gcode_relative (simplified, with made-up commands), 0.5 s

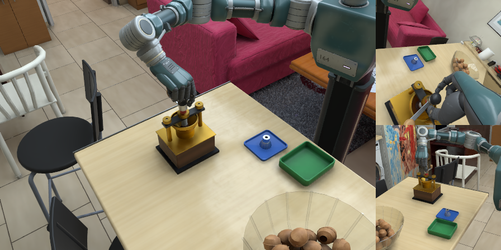R 570 -182 208, -1 0 -100, -32 95 0, 20, tips 20 22 124, 19 70 126, 7 44 64, -10 42 57, -22 41 52. Camera 1013 424 796, -45 -59 -67, -76 65 -7

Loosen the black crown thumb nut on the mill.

G91 G1 X0.2 Y-2.1 Z-0.5 A-0.4 B-0.4 C-48.8 S21.4
M100 (thumb) -2.8 1.0 0.0
M100 (index) -2.1 0.2 0.0
M100 (middle) 0.0 -0.1 6.6
M100 (ring) 0.2 -0.6 5.9
M100 (little) 0.2 -1.1 4.8
